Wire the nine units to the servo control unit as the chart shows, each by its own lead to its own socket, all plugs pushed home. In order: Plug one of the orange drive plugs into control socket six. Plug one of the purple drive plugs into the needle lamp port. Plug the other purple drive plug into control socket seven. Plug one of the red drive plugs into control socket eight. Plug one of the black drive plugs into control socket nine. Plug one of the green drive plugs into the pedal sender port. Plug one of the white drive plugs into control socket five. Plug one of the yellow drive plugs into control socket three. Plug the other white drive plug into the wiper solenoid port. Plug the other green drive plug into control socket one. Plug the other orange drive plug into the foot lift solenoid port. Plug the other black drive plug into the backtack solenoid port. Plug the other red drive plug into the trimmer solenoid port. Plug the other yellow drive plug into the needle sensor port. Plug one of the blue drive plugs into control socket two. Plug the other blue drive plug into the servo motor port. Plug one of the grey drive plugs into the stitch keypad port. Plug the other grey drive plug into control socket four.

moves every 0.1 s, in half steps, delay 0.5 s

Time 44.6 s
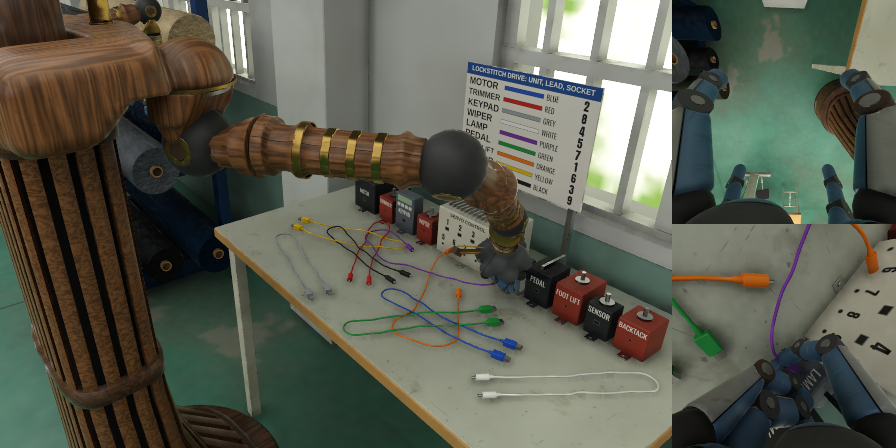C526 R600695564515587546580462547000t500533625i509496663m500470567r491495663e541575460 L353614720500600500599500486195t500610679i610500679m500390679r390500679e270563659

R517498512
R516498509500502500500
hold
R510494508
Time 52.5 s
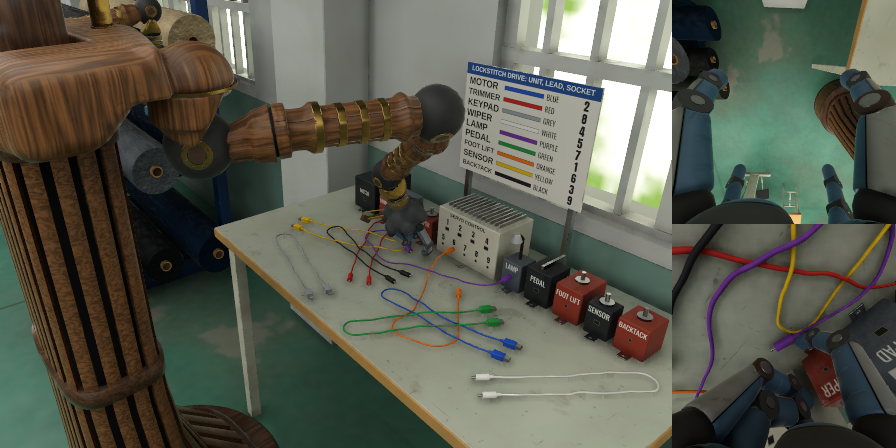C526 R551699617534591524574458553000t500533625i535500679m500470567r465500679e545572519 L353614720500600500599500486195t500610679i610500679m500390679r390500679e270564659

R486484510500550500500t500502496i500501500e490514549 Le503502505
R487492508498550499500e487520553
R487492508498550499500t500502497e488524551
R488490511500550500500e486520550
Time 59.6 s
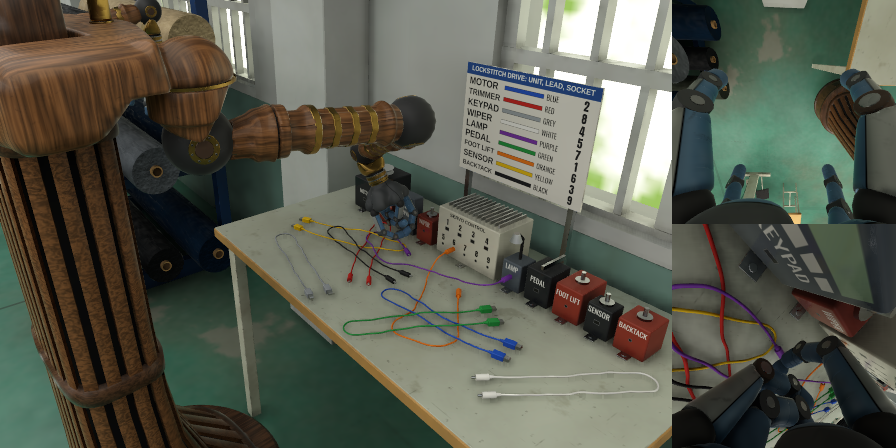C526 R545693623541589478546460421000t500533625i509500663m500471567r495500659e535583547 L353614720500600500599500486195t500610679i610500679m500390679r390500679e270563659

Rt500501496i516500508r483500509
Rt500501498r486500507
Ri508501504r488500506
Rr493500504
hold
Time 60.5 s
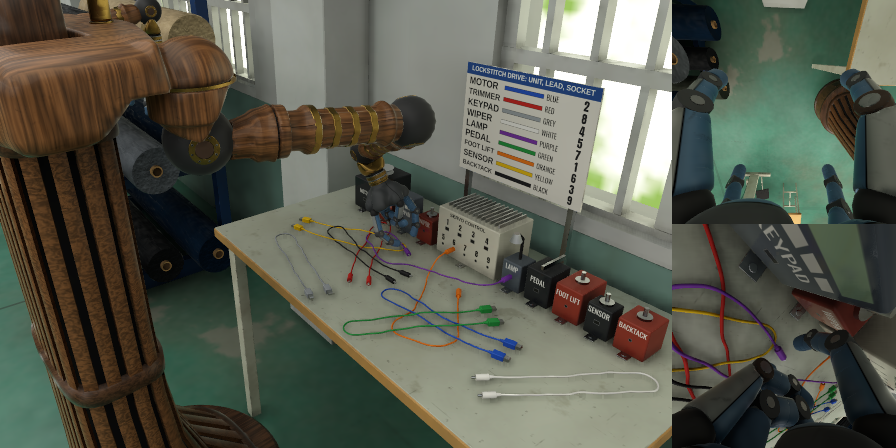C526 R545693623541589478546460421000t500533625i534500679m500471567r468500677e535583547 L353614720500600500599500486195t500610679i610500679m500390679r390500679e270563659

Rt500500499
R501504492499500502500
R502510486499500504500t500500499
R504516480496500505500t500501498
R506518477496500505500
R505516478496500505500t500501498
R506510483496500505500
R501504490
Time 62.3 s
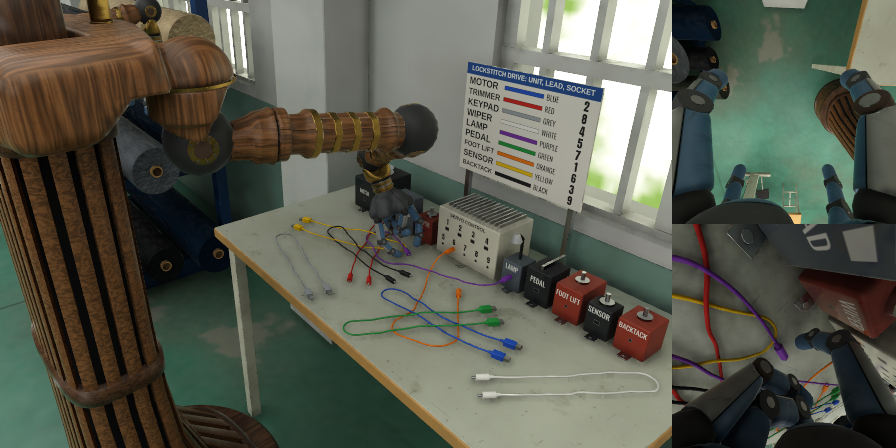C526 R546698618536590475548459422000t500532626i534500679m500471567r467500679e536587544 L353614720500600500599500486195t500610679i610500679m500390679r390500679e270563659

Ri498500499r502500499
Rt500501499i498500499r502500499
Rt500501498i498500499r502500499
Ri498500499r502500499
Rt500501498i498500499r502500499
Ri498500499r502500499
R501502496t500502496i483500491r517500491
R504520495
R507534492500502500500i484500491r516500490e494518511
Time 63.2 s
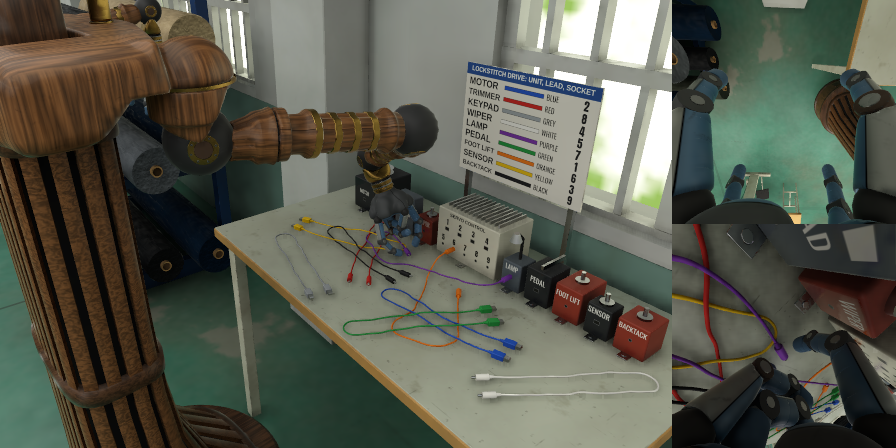C526 R546698618536590475548459422000t500532626i530500676m500471567r471500676e536587544 L353614720500600500599500486195t500610679i610500679m500390679r390500679e270563659

R504526493i485500489r515500489e494514511
R503508497i485499489r515500489
Rr515498489
Ri487498491r514497489
R502500494500498500500t500501496
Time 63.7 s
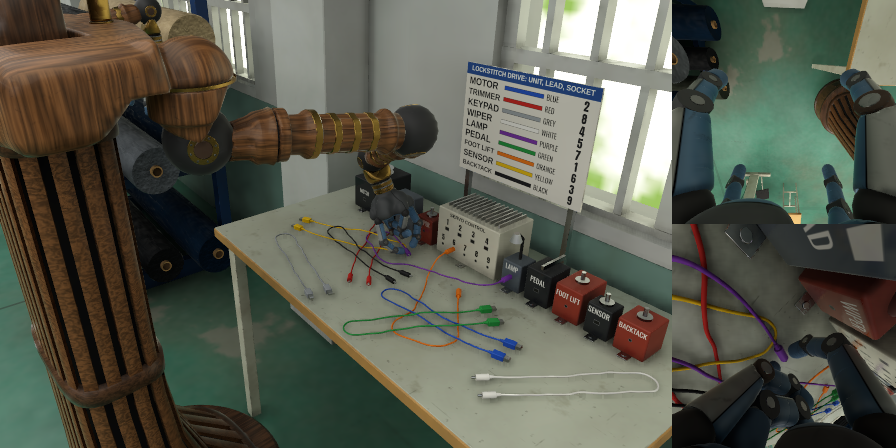C526 R547703617536590474547459422000t500533625i515501668m500471567r487500667e536589545 L353614720500600500599500486195t500610679i610500679m500390679r390500679e270564659

R506494489500494500500i487499492
R511494480497482503500
R516494470494472506500t500502498i488502492
R520496464493470508500
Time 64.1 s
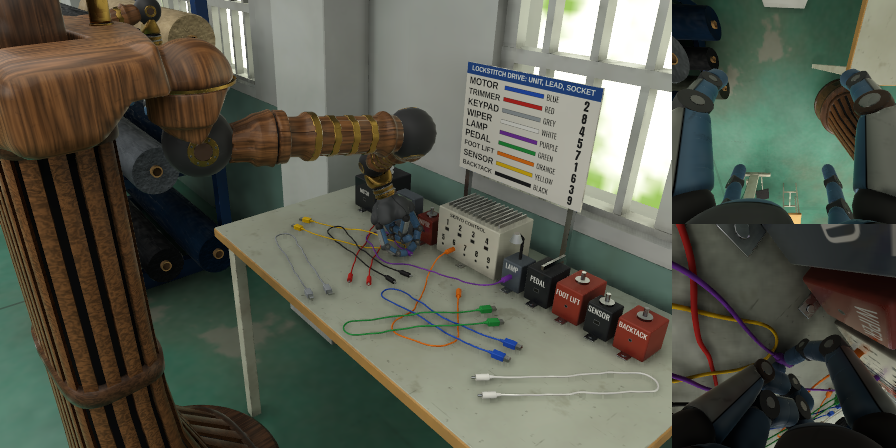C526 R547703617535590474547459422000t500533625i513501666m500471567r488502666e536589545 L353614720500600500599500486195t500610679i610500679m500390679r390500679e270564659

R519498466494470506500e513484473
R521498467494468506500e511480472
R519498468492468506500
R518498470492472506500
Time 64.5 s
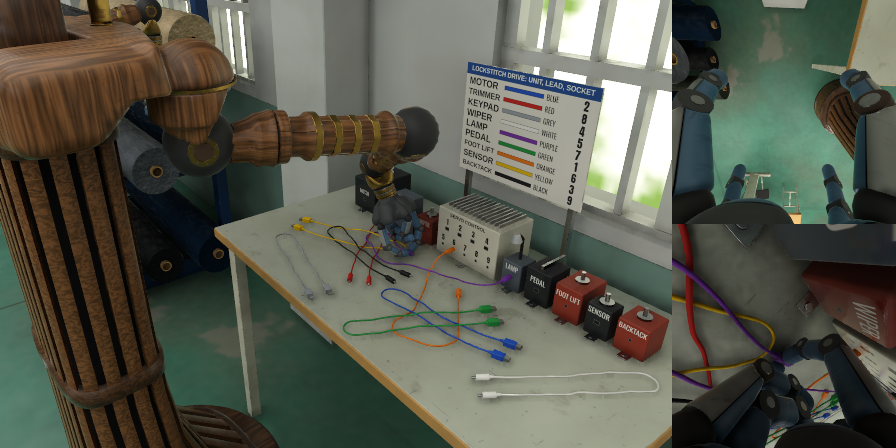C526 R549702615536590476555459428000t500533624i513498666m500471567r488500666e538587540 L353614720500600500599500486195t500610679i610500679m500390679r390500679e270564659

R513502473494478504500
R510502482497486503500
R503506490497492501500
R502504494
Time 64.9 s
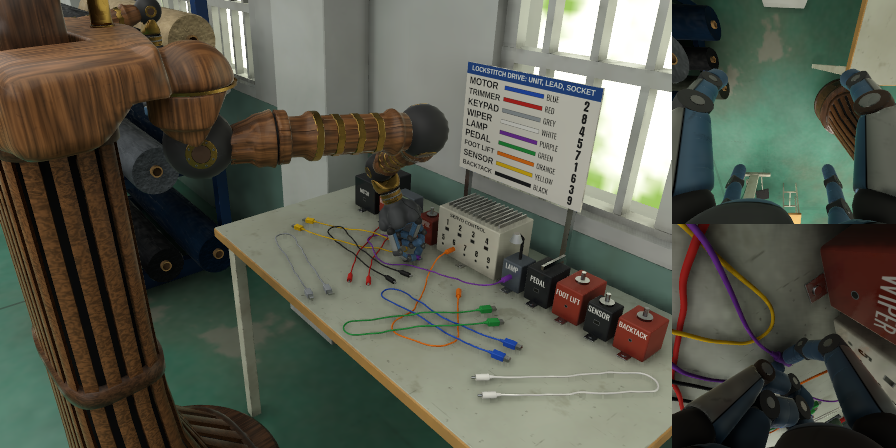C526 R554702607537591480574458448000t500533625i513499666m500471567r488500666e541583533 L353614720500600500599500486195t500610679i610500679m500390679r390500679e270563659

hold
hold
hold
Rt500501496i508500500r492500500
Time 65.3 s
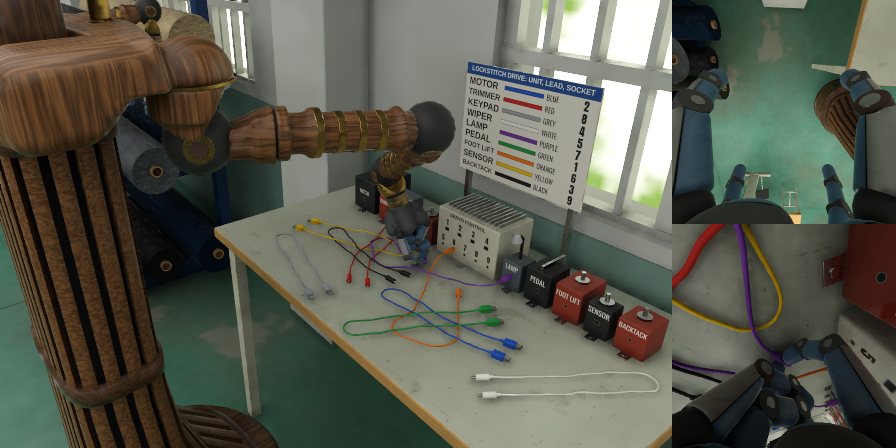C526 R556703604537591482581459458000t500533625i513499666m500471567r488500666e542582529 L353614720500600500599500486195t500610679i610500679m500390679r390500679e270563659

Rt500501497
Ri508501500r492500500
Ri511501503r489500503
Ri514501506r486500506
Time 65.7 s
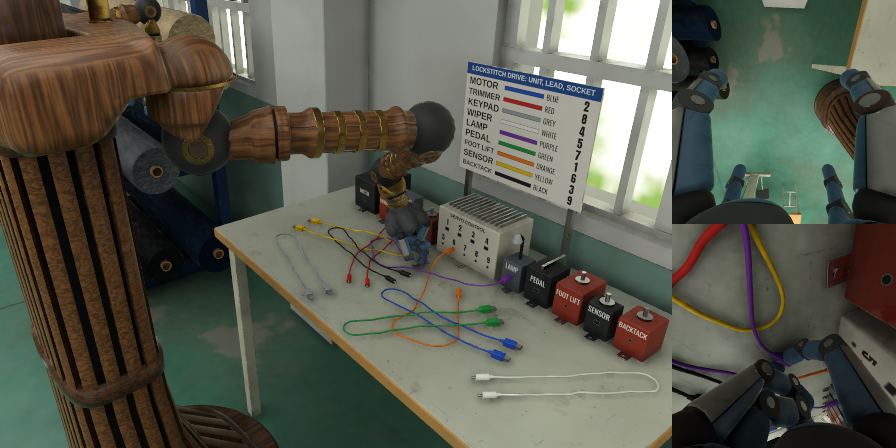C526 R556703604537591482581459459000t500533625i513499666m500471567r488500666e542582529 L353614720500600500599500486195t500610679i610500679m500390679r390500679e270563659

Rt500501496i516500507r483500508
Ri517498507r483500507
Rt500501497i517497507r483498507
Ri517495506r483497506
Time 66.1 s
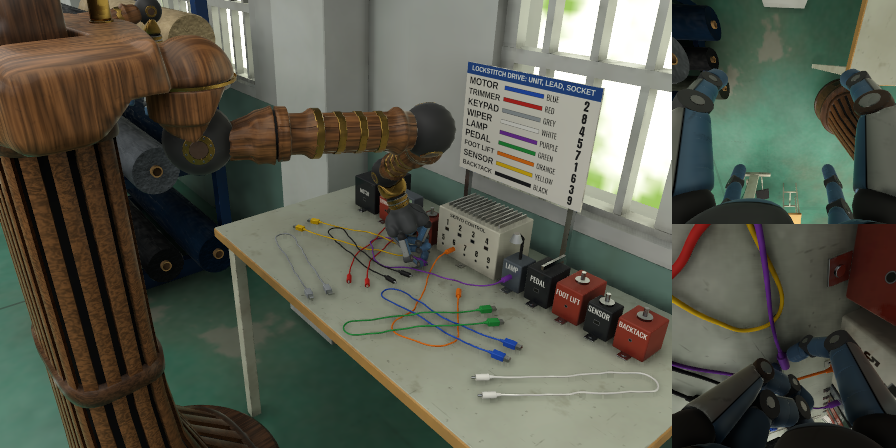C526 R556703603537591481581458459000t500533625i522500665m500471567r480500665e542583529 L353614720500600500599500486195t500610679i610500679m500390679r390500679e270563659

Ri518494506r482495506
Rt500502497i517492505r482493505
Ri514492505r485492505
hold
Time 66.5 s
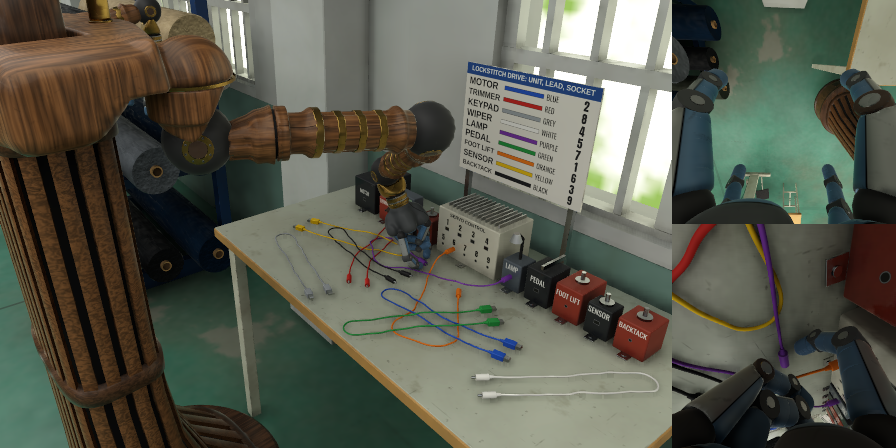C526 R556702604538591482581458459000t500533624i536501671m500471567r466502671e542582529 L353614720500600500599500486195t500610679i610500679m500390679r390500679e270563659

hold
R497500497t500502497i496501500r503500500
R494488498499506502500t500501496i498501500r502500500
R489474507499518502500i495501498r505502498
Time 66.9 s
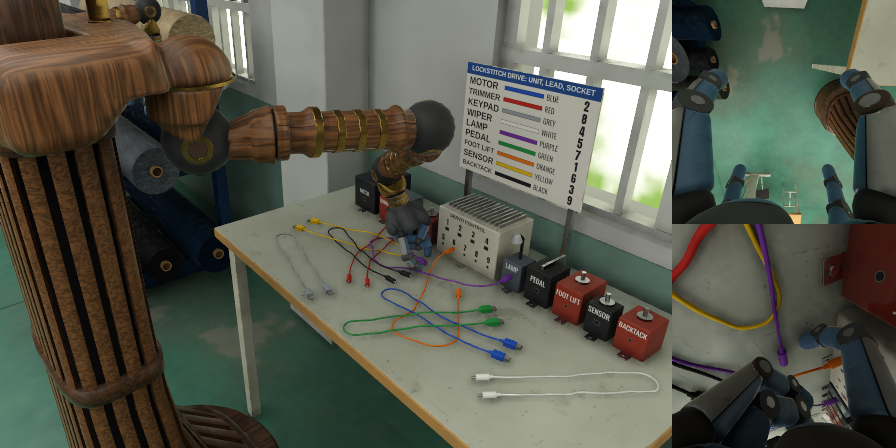C526 R556701604538591482581458459000t500533626i542499673m500471567r458500673e542582529 L353614720500600500599500486195t500610679i610500679m500390679r390500679e270563659

R484462516500528500500t500501496i498501499r502501499
R479466518500534500500e488498536
R479474518500534500500e487500534
R485482514500528500500e488504530 Le504504506
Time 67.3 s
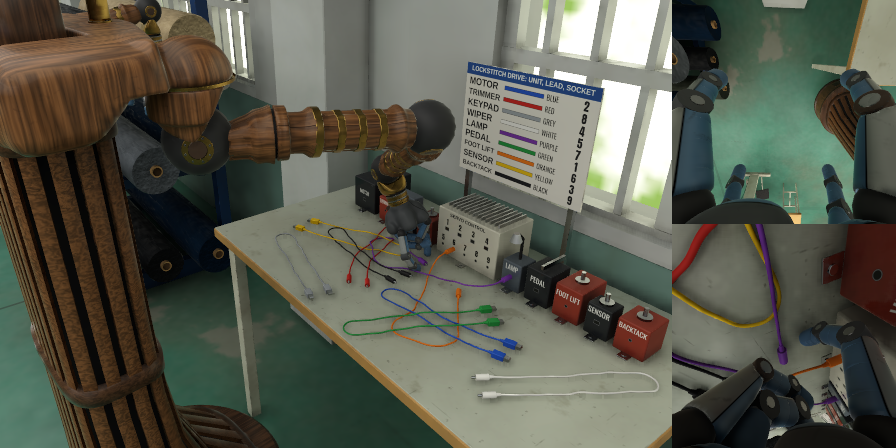C526 R556700604537591481581458458000t500533626i542498674m500471567r458499674e542581529 L353614720500600500599500486195t500610679i610500679m500390679r390500679e270563659

R489488509500520500500
hold
R501494498500502500500
hold
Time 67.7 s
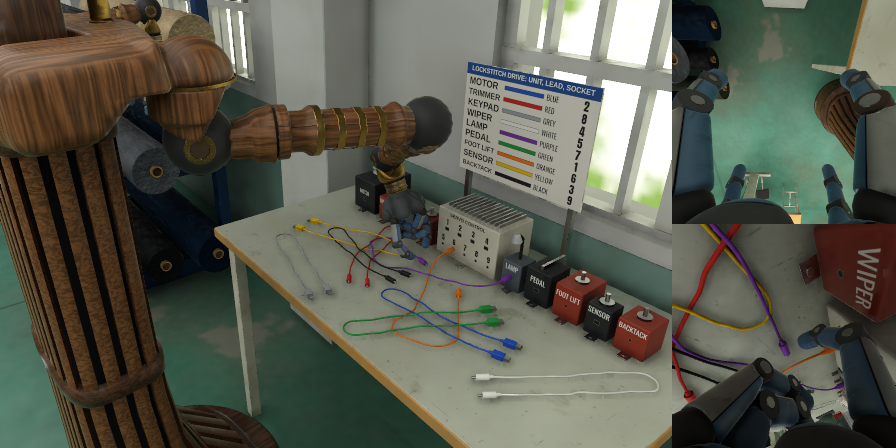C526 R552694608531591473569459440000t500533625i540499672m500471567r460500672e541580535 L353614720500600500599500486195t500610679i610500679m500390679r390500679e270563659

hold
hold
R503504499507504498500t500501497
R507510498514510496500t500501499
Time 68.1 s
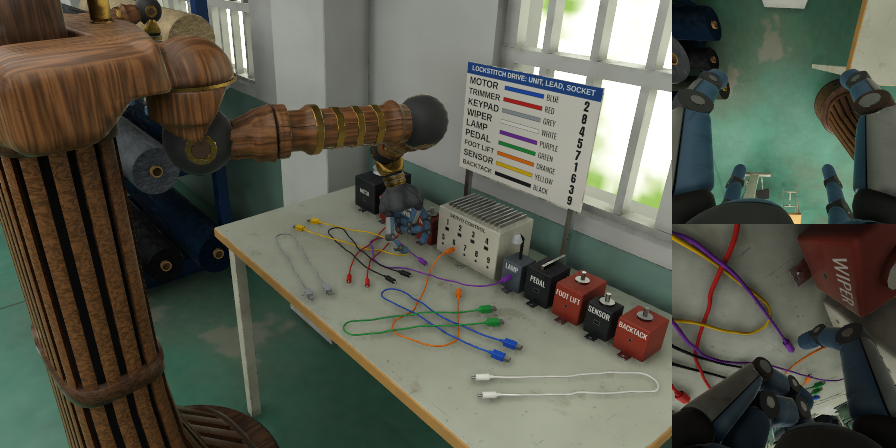C526 R550692609528591470563459434000t500533625i540499673m500471567r460500672e540580537 L353614720500600500599500486195t500610679i610500679m500390679r390500679e270563659

R511520497519512494500
R513530498521514492500t500501498
R507530498515510494500t500501498
R501524498t500501497e497516501
R500512500t500501498e497504510
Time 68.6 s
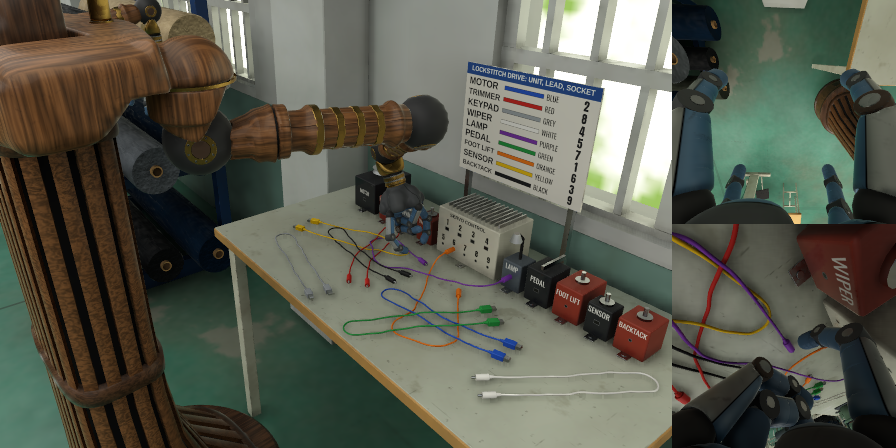C526 R551693609529592472561460431000t500533626i540499673m500471567r460500672e541581534 L353614720500600500599500486195t500610679i610500679m500390679r390500679e270563659

R501504498
Rt500501498
hold
Rt500501497
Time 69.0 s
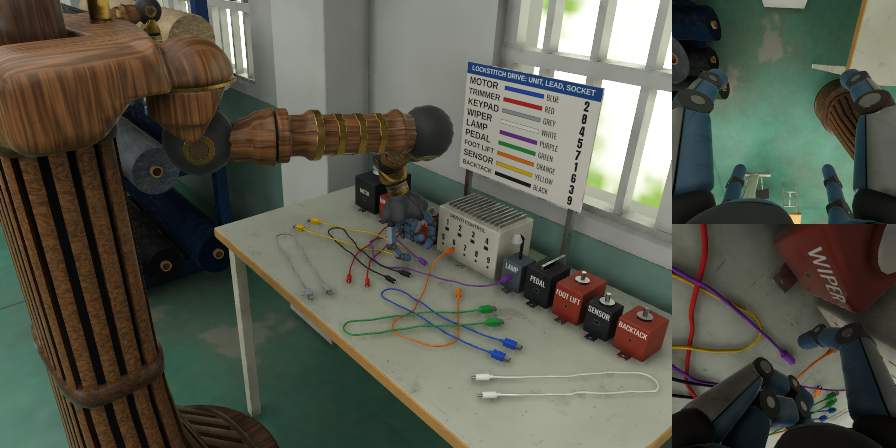C526 R553699609531593480553466422000t500533627i540499673m500471567r460500672e542585531 L353614720500600500599500486195t500610679i610500679m500390679r390500679e270563659

Rt500501498
hold
R499498497t500501498
Rt500501498i499501500r501500500
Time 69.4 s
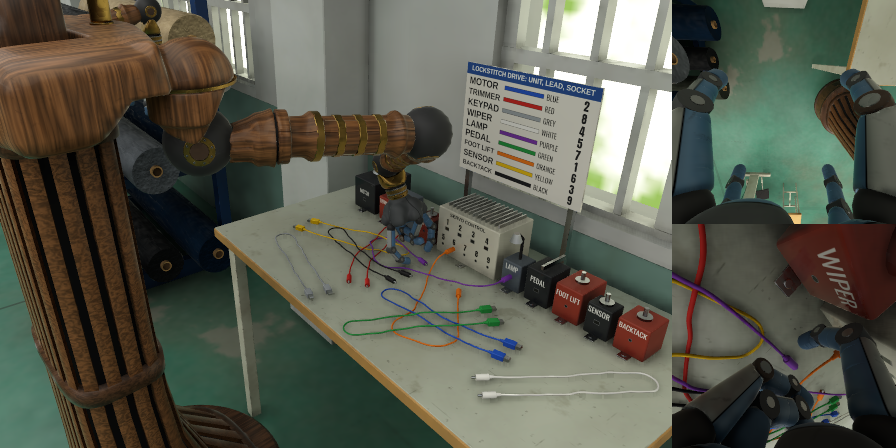C526 R553700610531593480553466423000t500533626i540499673m500471567r460500672e542585531 L353614720500600500599500486195t500610679i610500679m500390679r390500679e270564659

Rt500501497
Rt500501498i498501499r502500499
Ri498500499r502500499
hold
Ri498500499r502500499
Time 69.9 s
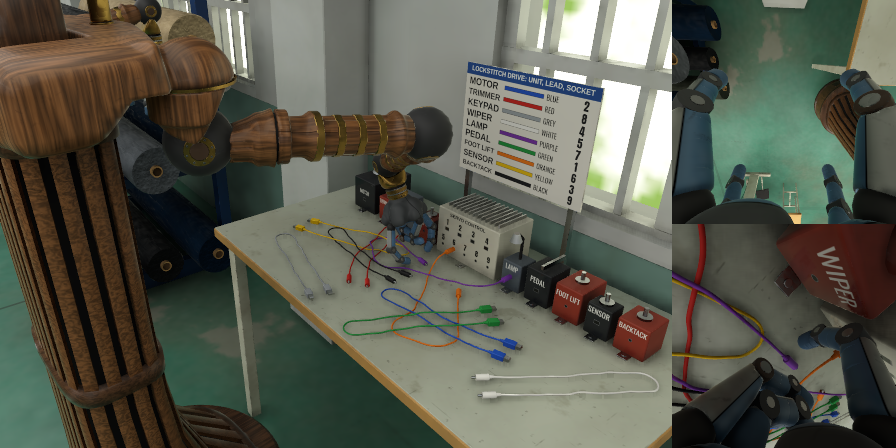C526 R553700609531593481553466423000t500533626i539500672m500471567r461500672e542585531 L353614720500600500599500486195t500610679i610500679m500390679r390500679e270564659

Rt500501497i498500499r502500499
Rt500501497
Ri498500499r502500499
Rt500501498i498500499r502500499
hold
Rt500501497i498500499r502500499
Rt500501498i498500499r502500499
R501500498t500501495i484500492r516500492
R503512499i484500491r516500491
R505524497503498499500i485500491r515500491
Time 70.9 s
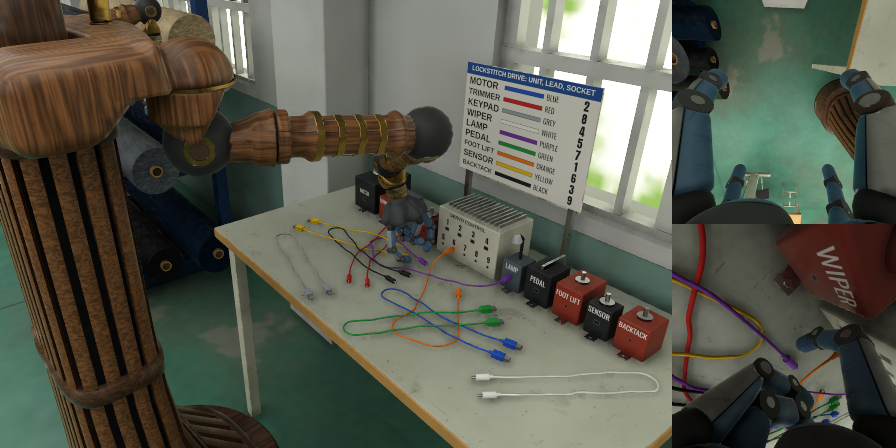C526 R553700609531593481553466423000t500533627i535500670m500471567r465500670e542585531 L353614720500600500599500486195t500610679i610500679m500390679r390500679e270564659

R503518497i486500490r514500490
R501506496i487500489r513500489
Ri487500489r513500489
Ri488500488r512500488
R499494497i489500488r511500488
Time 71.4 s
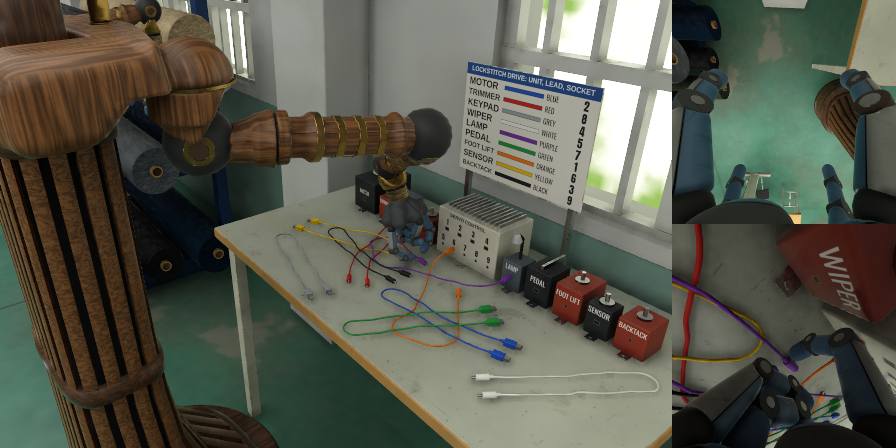C526 R554703610531593481554466423000t500533626i520500662m500471567r480500662e541587531 L353614720500600500599500486195t500610679i610500679m500390679r390500679e270564659

R499490497r511500488
R501480498498500499500t500501497i489500488r511500489
R501470498495500496500t500501496r511500489
R499462497492500493500t500501497e493476527
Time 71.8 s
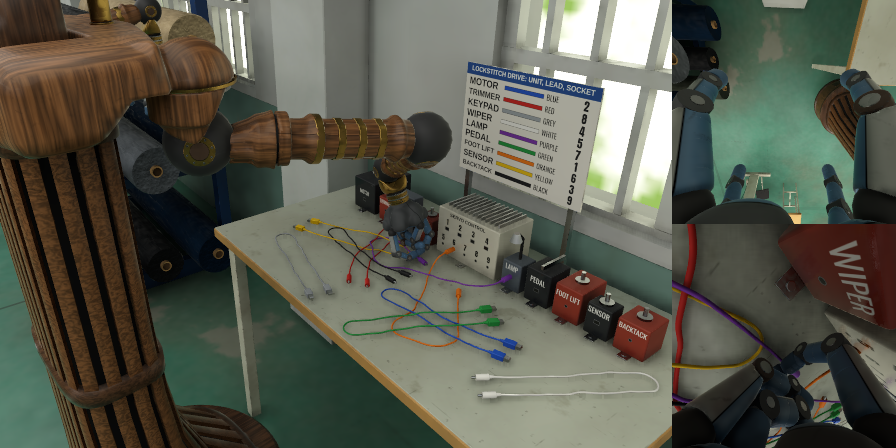C526 R554704609532593482554466423000t500533625i509500652m500471567r491500652e541588531 L353614720500600500599500486195t500610679i610500679m500390679r390500679e270564659

R499462497488502492500i489500489e489474532
R500472500490504492500t500502498e489486534
R500484500494502494500
hold
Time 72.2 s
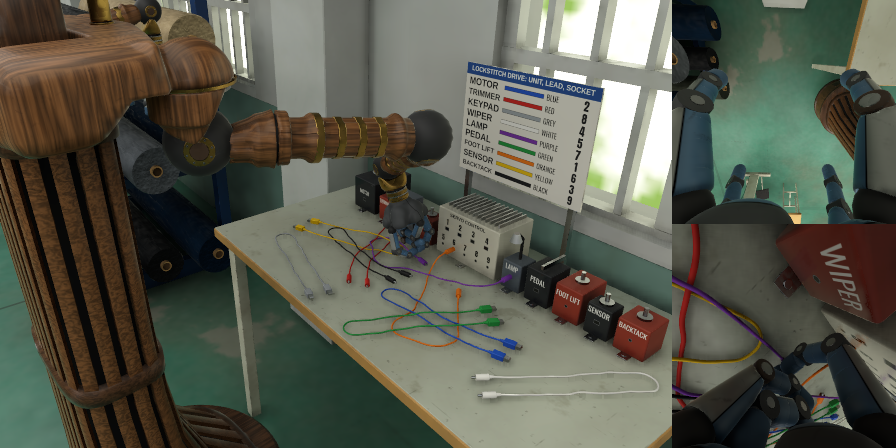C526 R554699609533592479553464424000t500533624i508500651m500471567r492500650e541586531 L353614720500600500599500486195t500610679i610500679m500390679r390500679e270564659

R501494496498500499500t500501496
hold
hold
Rt500502498i492500500r508500500
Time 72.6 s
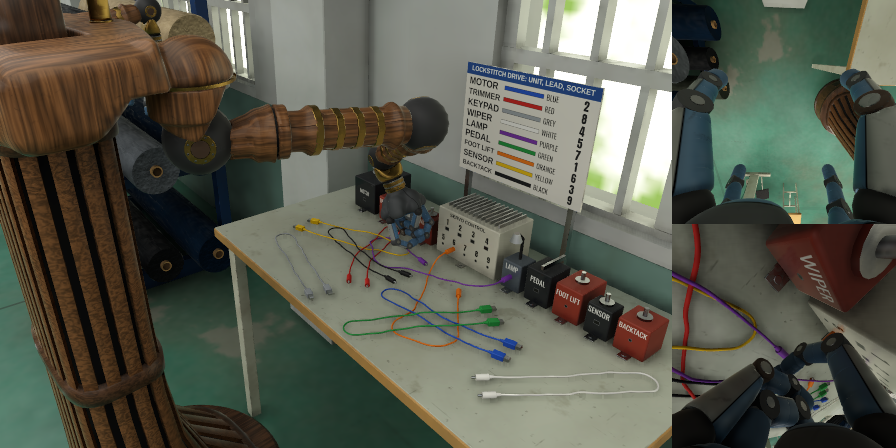C526 R554694610538589473550456425000t500533625i508500650m500471567r492500650e540581537 L353614720500600500599500486195t500610679i610500679m500390679r390500679e270564659

Ri509500509r493500508
Ri510500509r489500510
Ri512500510r487500510
Rt500501496i508500507r491500508
Rt500501495i505500506r494500506
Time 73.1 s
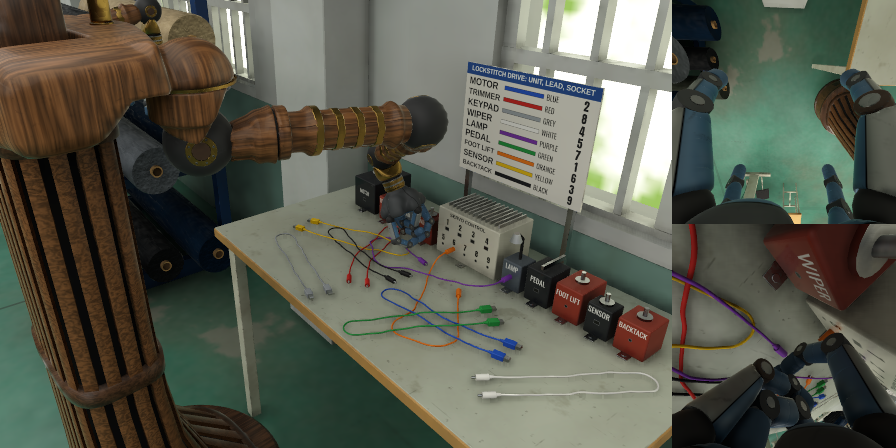C526 R554693609537589473550456426000t500533624i508500651m500471567r492500650e540581537 L353614720500600500599500486195t500610679i610500679m500390679r390500679e270564659

Rt500501496i505500505r496500505
Rt500501498i504500505r496500505
Ri504500505r496500505
Ri504500505r496500505
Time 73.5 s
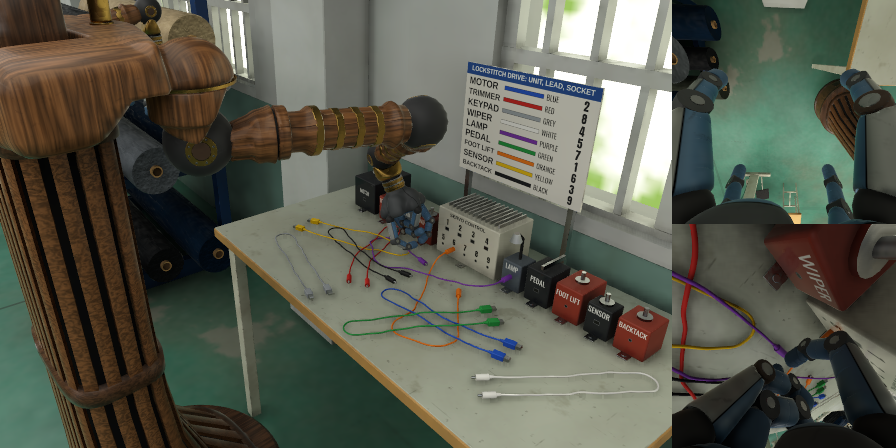C526 R554694609537589473550456426000t500533625i518500662m500471567r482500662e540581537 L353614720500600500599500486195t500610679i610500679m500390679r390500679e270564659

Ri504500505r496500505
Ri505500504r495500504
Ri505500504r495500504
Ri505500504r495500504
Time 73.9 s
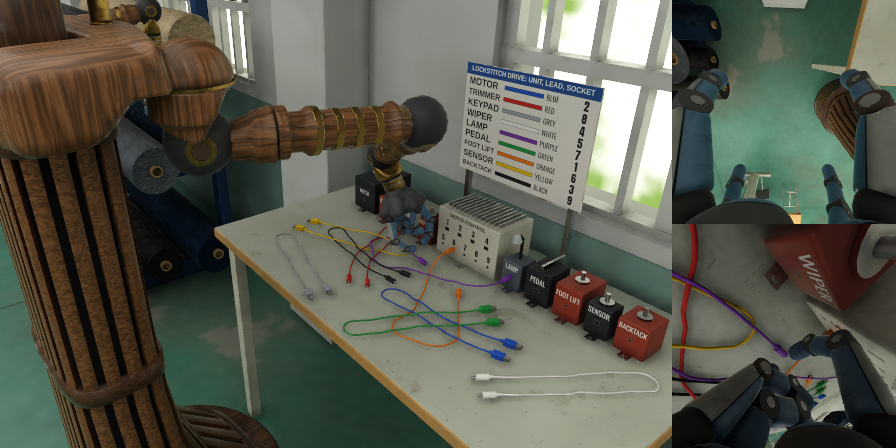C526 R554694609537589473550456426000t500533625i524500668m500471567r476500668e540581537 L353614720500600500599500486195t500610679i610500679m500390679r390500679e270564659

Ri505500504r495500504
hold
hold
hold
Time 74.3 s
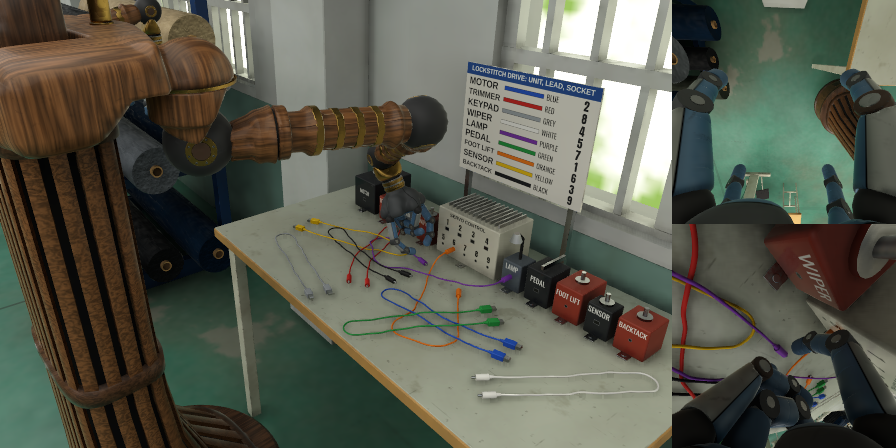C526 R554694609537589473550456426000t500533625i530500675m500471567r470500675e540581537 L353614720500600500599500486195t500610679i610500679m500390679r390500679e270564659

hold
hold
hold
hold
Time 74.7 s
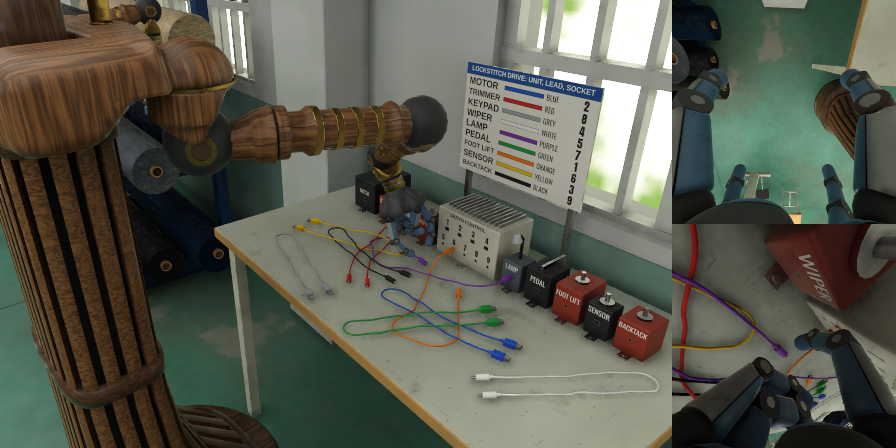C526 R554694609537589473550456426000t500533625i534500678m500471567r466500678e540581537 L353614720500600500599500486195t500610679i610500679m500390679r390500679e270564659

R496500499501496503500t500501499
R493502502502492507500t500501498
R493512502502492507500t500501498
R496522499500496506500t500501498
R499522497
R498516499500498500500t500500499
R499508497
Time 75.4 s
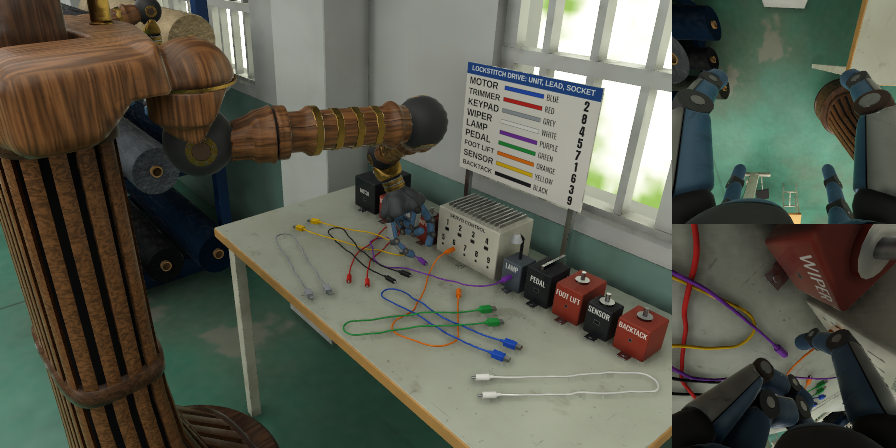C526 R553694610537589474553457427000t500533626i535500679m500471567r466500678e540581536 L353614720500600500599500486195t500610679i610500679m500390679r390500679e270564659

hold
hold
Rt500501498
hold
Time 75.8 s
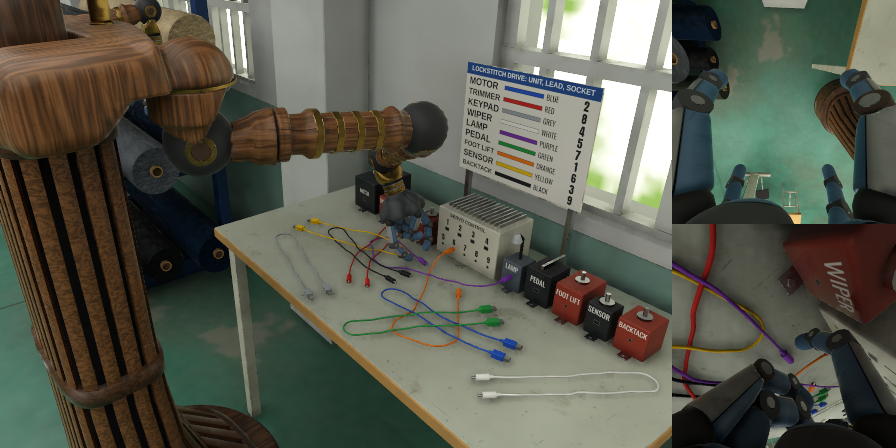C526 R553699610534590475556459429000t500533626i535500679m500471567r466500678e540585537 L353614720500600500599500486195t500610679i610500679m500390679r390500679e270564659

hold
Ri499500500r501500500
Ri498500499r502500499
Rt500501499
Rt500500499i498500499r502500499
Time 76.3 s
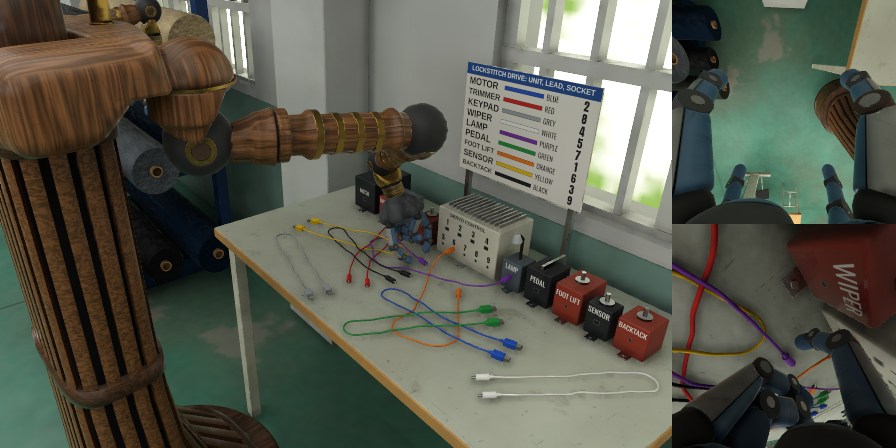C526 R553699610535590475557459429000t500532626i535500679m500471567r466500678e540585536 L353614720500600500599500486195t500610679i610500679m500390679r390500679e270564659

Ri498500499r502500499
Rt500501499i498500499r502500499
Rt500501498i498500499r502500499
Ri498500499r502500499
Rt500501498i498500499r502500499
Ri498500499r502500499
Ri498500499r502500499
Ri498500499r502500499
R501502498t500502496i483500491r517500491
R504518493e496510505
R509532490i484500491r516500490e496518507
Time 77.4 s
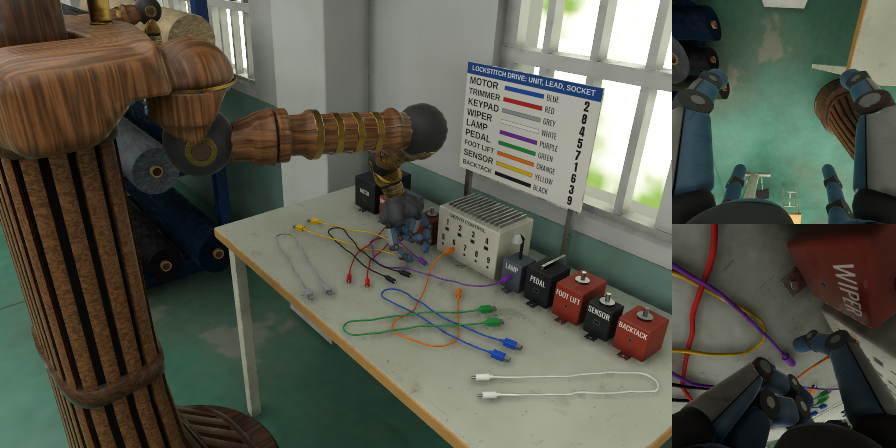C526 R553699610535590475556459429000t500533626i530500676m500471567r471500676e540585536 L353614720500600500599500486195t500610679i610500679m500390679r390500679e270564659

R507524492i485500489r515500489
R501508496i485500489r515500489
Ri486499488r514499488
Rt500501496i486499488
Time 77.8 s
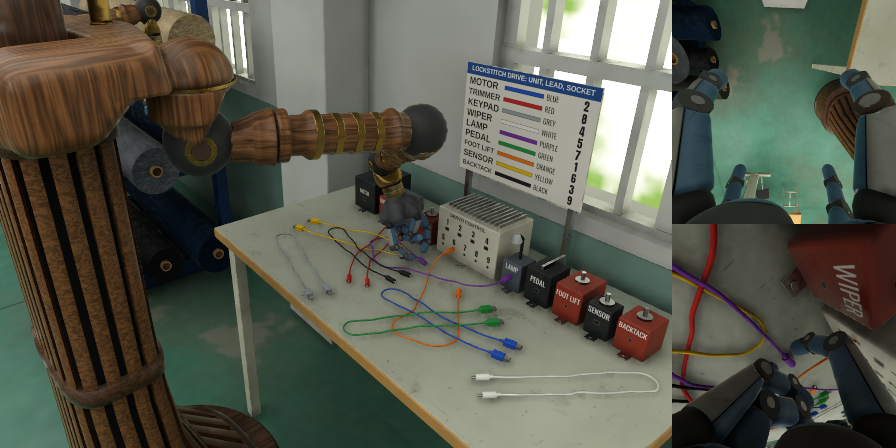C526 R553701610535590475556459429000t500533625i518500670m500471567r483500670e540586537 L353614720500600500599500486195t500610679i610500679m500390679r390500679e270563659

R499496497r514498488
R499490497
R501480498t500502498r513499489
R501470498r513500489
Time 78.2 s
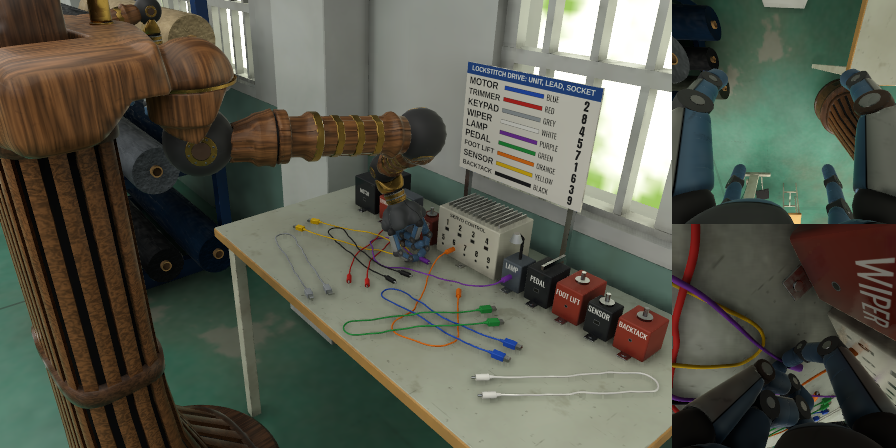C526 R554704609535590475556458429000t500533624i510500664m500471567r491500663e539587537 L353614720500600500599500486195t500610679i610500679m500390679r390500679e270564659

R499462497
R499462496e502474501
R501472498
R501480498
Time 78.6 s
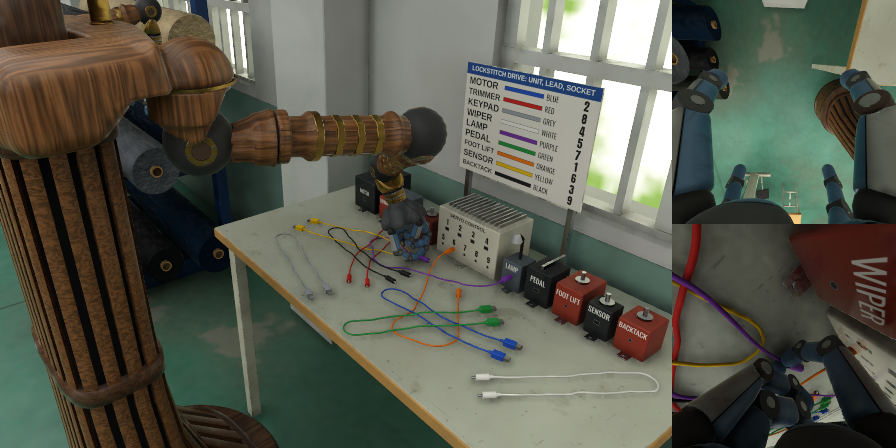C526 R554701609535590475557459429000t500533625i510499664m500471567r491499663e540586536 L353614720500600500599500486195t500610679i610500679m500390679r390500679e270564659

hold
hold
hold
R502490486499492502500
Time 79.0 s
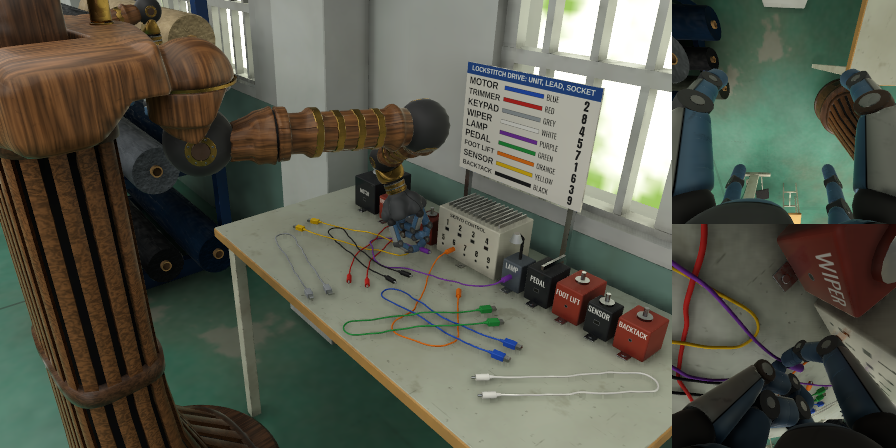C526 R554695609535590475557459429000t500533625i510499664m500471567r491499663e541581535 L353614720500600500599500486195t500610679i610500679m500390679r390500679e270564659

R507484473499482502500
R513478460499468502500
R513478454499456504500e517464442
R511484461499452504500e514464446
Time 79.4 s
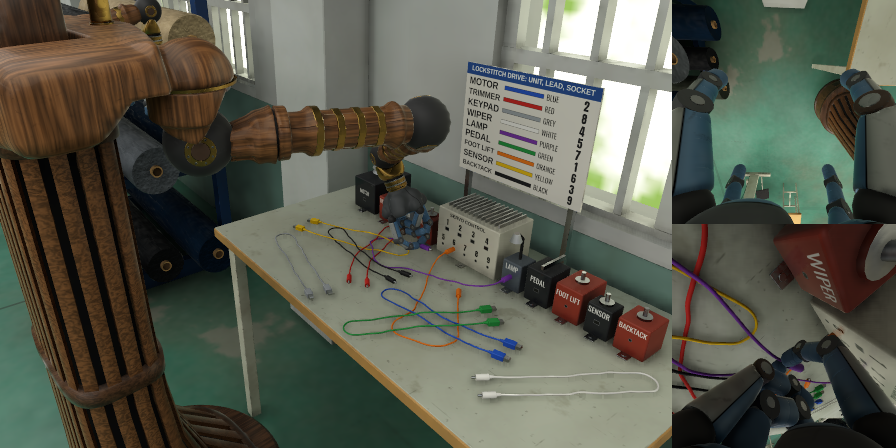C526 R554694609535590475557459429000t500533625i510499664m500471567r491499663e541581535 L353614720500600500599500486195t500610679i610500679m500390679r390500679e270564659

R509490473499450504500e509468453
R504496480497450503500e507478458
R504496482497450503500e506482462
R504496482497450503500e505474459
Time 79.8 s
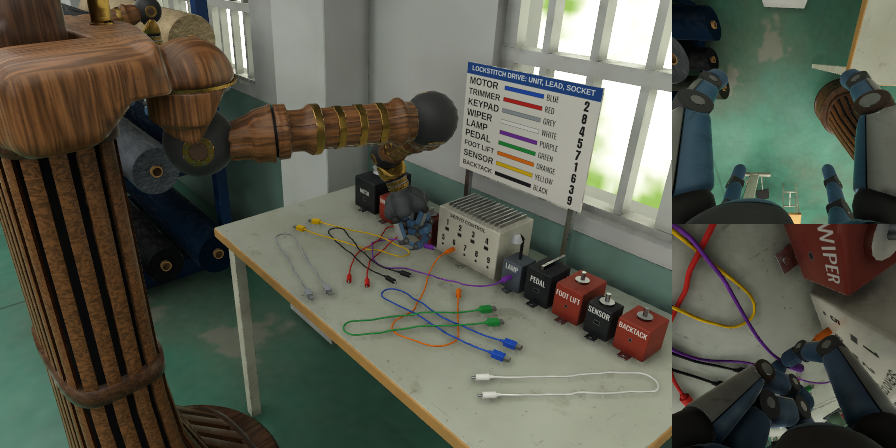C526 R556690602538591482572459444000t500533625i510499664m500471567r491499663e544574524 L353614720500600500599500486195t500610679i610500679m500390679r390500679e270563659

R504500480497450503500e503482465
R506498483497452503500e502478461
R506498483497452501500e502478463
R505500478497450501500e500478460
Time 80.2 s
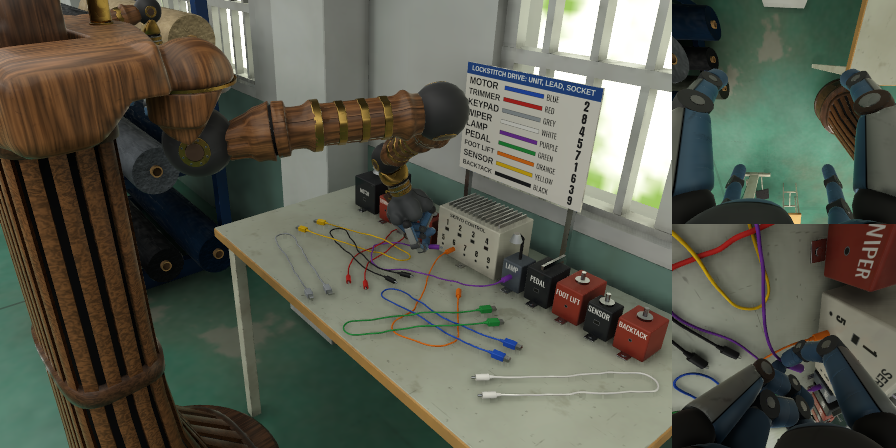C526 R558688598540591496588460476000t500533625i510499664m500471567r491499663e546568514 L353614720500600500599500486195t500610679i610500679m500390679r390500679e270563659

R508500475497450501500e499476464
R512504464497450501500e498474453
R518508458497454501500e500498441
R534518473497468501500e503528451
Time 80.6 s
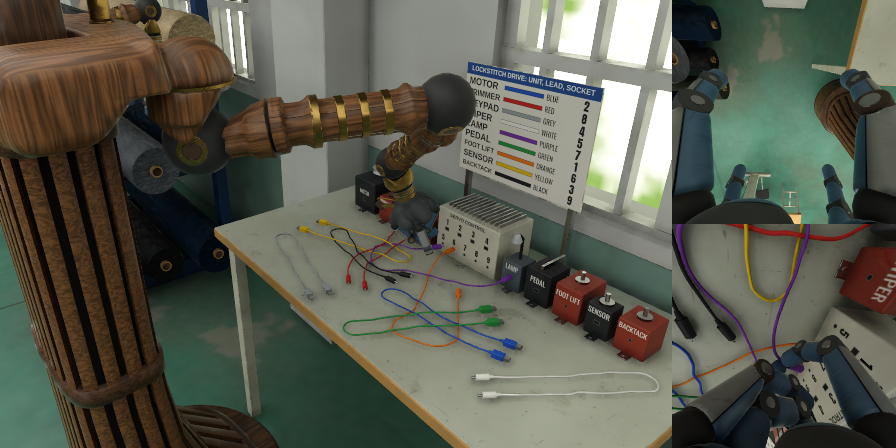C526 R559689595538592509591461516000t500533625i510499664m500471567r491499663e546563506 L353614720500600500599500486195t500610679i610500679m500390679r390500679e270564659

R546530494500482500500
R544532512500492500500
R537524521
R524516516
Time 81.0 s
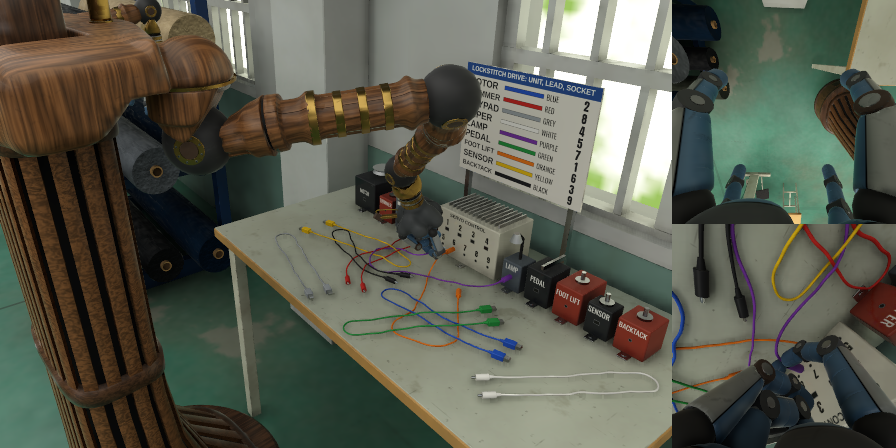C526 R561690589533593519581462545000t500533625i510499664m500471567r491499663e546559495 L353614720500600500599499486195t500610679i610500679m500390679r390500679e270563659

R515508507
hold
R501500498
hold
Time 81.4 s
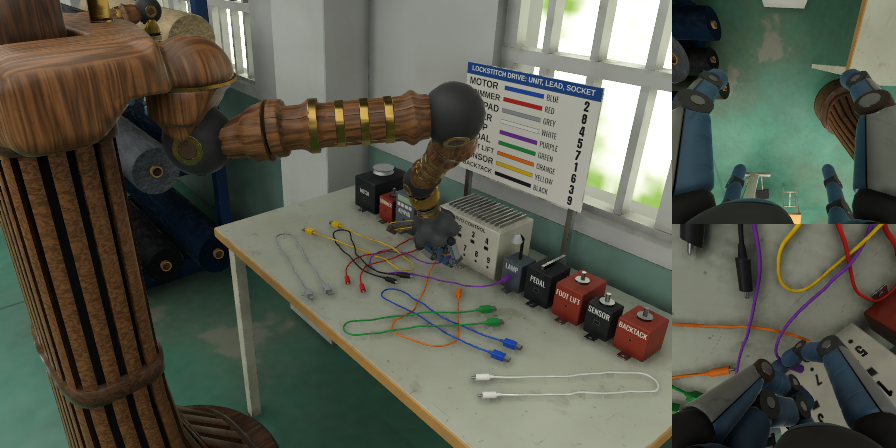C526 R571697592531593520577463553000t500533625i510499664m500471567r491499663e547565495 L353614720500600500599500486195t500610679i610500679m500390679r390500679e270563659

hold
hold
R502500501
R506500502e501514498
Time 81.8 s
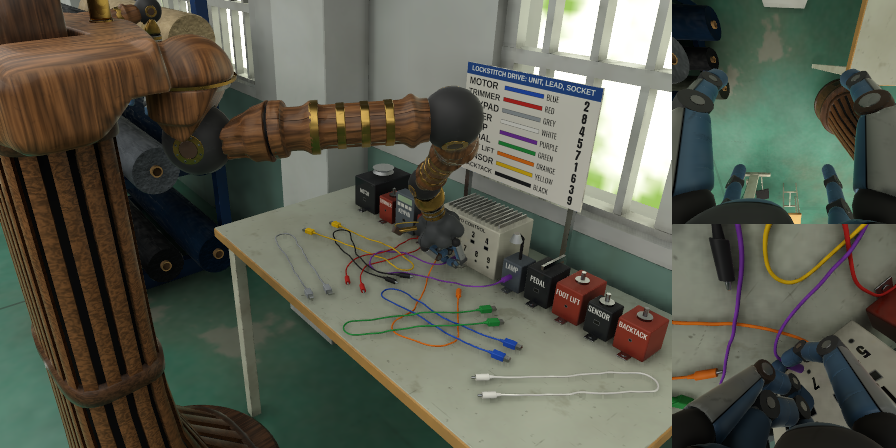C526 R572697592531593521577463552000t500533625i510499664m500471567r491499663e547567496 L353614720500600500599500486195t500610679i610500679m500390679r390500679e270563659

R509498505499498502500e501526496
R513498506e501524496
R513498506
R510500503
R509498505
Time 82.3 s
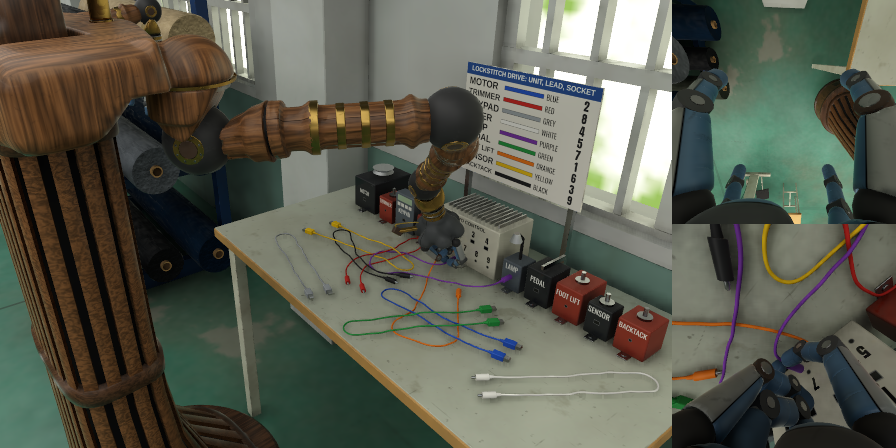C526 R573697593531593521577463552000t500533625i510499664m500471567r491499663e547568496 L353614720500600500599500486195t500610679i610500679m500390679r390500679e270563659

R507498504
R507498504
R509496505
R511496506
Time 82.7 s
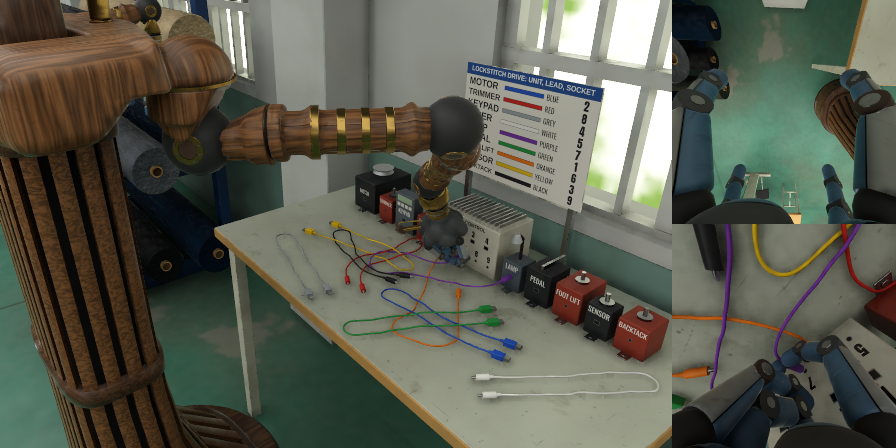C526 R575698594530593520577464553000t500533625i510499664m500471567r491499663e547571495 L353614720500600500599500486195t500610679i610500679m500390679r390500679e270563659

R513494506500498500500
R513494506
R515494507
R516496507
